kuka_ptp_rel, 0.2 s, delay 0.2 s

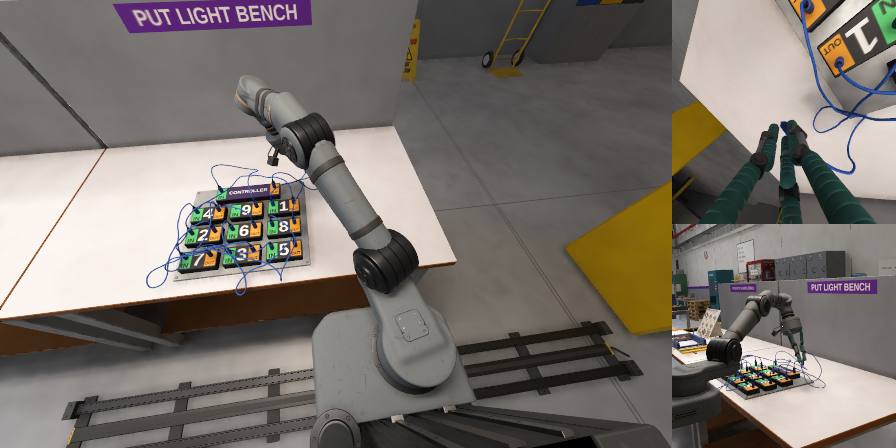R joints -11 -20 53 47 -63 118 -13, 627 139 145, -1 -47 -88, -8 88 -47, 16. Torso joints 693. Base. Head -8 55. Camera 11 159 709, 57 -8 -82, -14 -99 0

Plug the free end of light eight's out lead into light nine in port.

PTP_REL {A1 3.10, A2 -9.44, A3 1.11, A4 -3.19, A5 2.59, A6 -3.29, A7 16.71}
GRIP(6.3)
SET_torso({t1 0.9})
